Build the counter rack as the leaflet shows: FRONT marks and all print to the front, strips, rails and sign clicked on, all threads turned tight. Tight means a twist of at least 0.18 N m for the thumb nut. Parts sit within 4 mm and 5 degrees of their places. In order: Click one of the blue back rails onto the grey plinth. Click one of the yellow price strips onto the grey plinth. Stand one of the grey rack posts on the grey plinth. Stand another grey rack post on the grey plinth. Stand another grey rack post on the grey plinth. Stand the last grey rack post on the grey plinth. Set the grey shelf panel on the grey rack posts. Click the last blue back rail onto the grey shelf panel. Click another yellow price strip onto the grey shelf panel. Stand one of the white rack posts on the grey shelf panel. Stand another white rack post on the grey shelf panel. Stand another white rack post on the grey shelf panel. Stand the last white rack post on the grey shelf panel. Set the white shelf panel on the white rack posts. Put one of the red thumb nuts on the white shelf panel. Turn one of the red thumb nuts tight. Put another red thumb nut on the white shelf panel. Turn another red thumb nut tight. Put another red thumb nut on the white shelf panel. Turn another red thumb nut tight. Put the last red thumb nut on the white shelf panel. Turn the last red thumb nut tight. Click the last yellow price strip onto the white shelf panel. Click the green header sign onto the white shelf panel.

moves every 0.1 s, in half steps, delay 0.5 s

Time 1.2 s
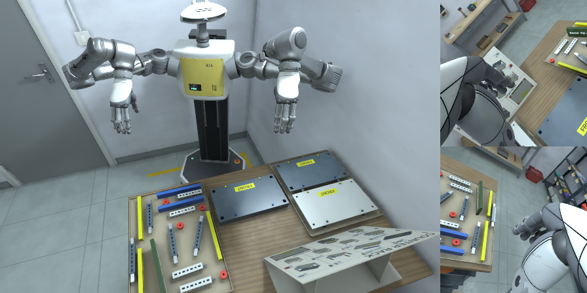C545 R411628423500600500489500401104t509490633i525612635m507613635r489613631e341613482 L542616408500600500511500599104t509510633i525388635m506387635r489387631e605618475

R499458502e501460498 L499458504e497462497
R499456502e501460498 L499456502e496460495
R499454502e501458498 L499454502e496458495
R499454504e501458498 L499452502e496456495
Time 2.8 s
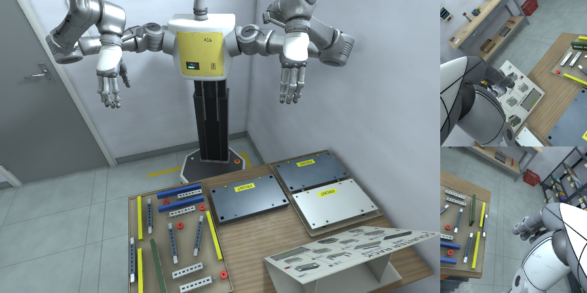C545 R411601422500600500489500401104t509490633i525612635m507613635r489613631e341584482 L542589408500600500511500599104t509510633i525388635m506387635r489387631e605589475

L441550472514522498500
L430562469516524497500
L424568470516526497500
L423570473515526500500
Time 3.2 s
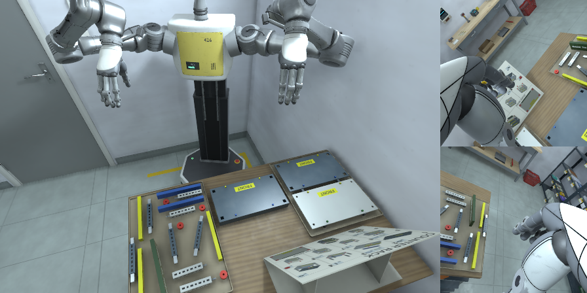C545 R411600423500600500489500401104t509490633i525612635m507613635r489613631e341584482 L541590407500600501513499599104t509510633i525388635m506387635r489387631e604590474

L426570476513526500500
L427574478511524503500
L427576480509524503500
L429578486507522504500
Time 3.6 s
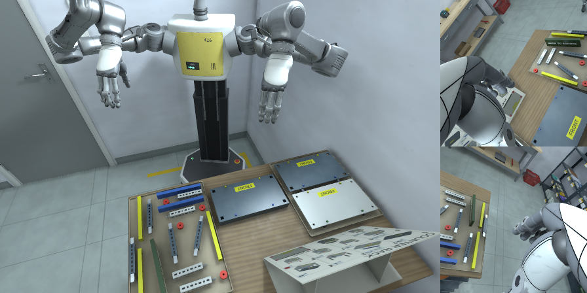C545 R411601422500600500489500401104t509490633i525612635m507613635r489613631e341584482 L528602401503599513528487595104t509510633i525388635m506387635r489387631e596595465

L430580489504520505500
L434582495500516506500
L435582500498514507500
L440584508494512508500
